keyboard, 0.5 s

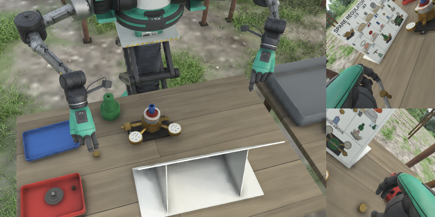R -208 883 593, 1 100 1, 29 1 -96, 34, tips 14 23 125, 24 71 126, 7 71 126, -10 40 66, -21 39 60. L 382 840 857, 0 100 1, 32 -1 95, 43, tips 15 -8 125, 15 -85 125, 6 -45 63, -10 -43 56, -22 -42 51. Base. Camera 982, 3 76 64, 100 -4 0

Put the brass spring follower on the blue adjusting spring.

R> a1 f45 w1 x1 L> x15
